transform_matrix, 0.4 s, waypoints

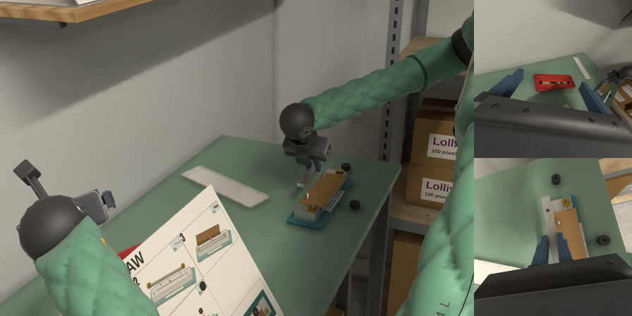R 557 -458 915, -1 -58 -82, -100 1 1, 17. L 719 270 1129, 58 -72 -38, -70 -68 22, 110. Base. Camera 116 865 1584, 41 -81 -42, -90 -44 -3
right matrix: -0.005 -1.000 -0.011 0.557 -0.817 0.011 -0.577 -0.458 0.577 0.006 -0.817 0.915; gripper: 0.017
left matrix: 0.419 -0.700 0.578 0.719 -0.141 -0.679 -0.720 0.270 0.897 0.220 -0.384 1.129; gripper: 0.110
base: 0.000 0.000 0.000

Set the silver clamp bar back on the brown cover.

right matrix: -0.006 -1.000 -0.015 0.542 -0.817 0.013 -0.577 -0.442 0.577 0.009 -0.817 0.901; gripper: 0.009
left matrix: 0.420 -0.700 0.578 0.719 -0.141 -0.679 -0.720 0.270 0.897 0.221 -0.384 1.129
